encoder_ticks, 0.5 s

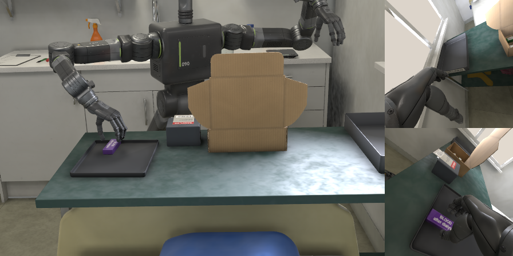R joints 74 93 -80 93 126 -62 -69, 375 -480 49, 0 0 -100, 56 83 0, 49, tips 15 15 125, 21 79 126, 4 79 126, -13 79 122, -28 82 109. L joints 71 73 -21 105 78 -104 21, 421 432 300, 0 0 -100, -100 0 0, 96, tips 15 12 123, 21 -106 124, 4 -106 125, -13 -107 122, -28 -104 102. Torso joints 257. Base. Camera 2007 -948 628, -85 41 -32, 45 89 -4
2887,3111,1139,3102,3477,1340,1268,49,15,15,125,21,79,126,4,79,126,-13,79,122,-28,82,109,2860,2881,1809,3242,2941,870,2287,96,15,12,123,21,-106,124,4,-106,125,-13,-107,122,-28,-104,102,257,0,0,2048

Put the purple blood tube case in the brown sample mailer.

2862,3101,1117,3091,3491,1379,1235,50,15,14,125,21,80,126,4,79,126,-13,79,122,-28,82,109,2860,2881,1809,3242,2941,870,2287,96,15,12,123,21,-106,124,4,-106,125,-13,-107,122,-28,-104,102,257,0,0,2048
